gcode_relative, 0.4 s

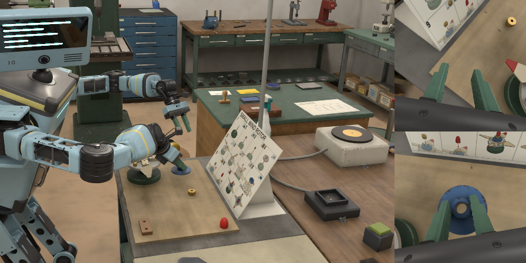R 588 -40 141, 52 39 -76, 60 -80 0, 29. L 598 247 166, 41 -48 -77, -76 -64 0, 35. Base. Camera 610 -1607 933, 2 92 -38, 100 -1 3

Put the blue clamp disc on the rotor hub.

T1 G91 G1 X-82.9 Y73.6 Z32.8 A-0.4 B0.1 C13.5 S1.3
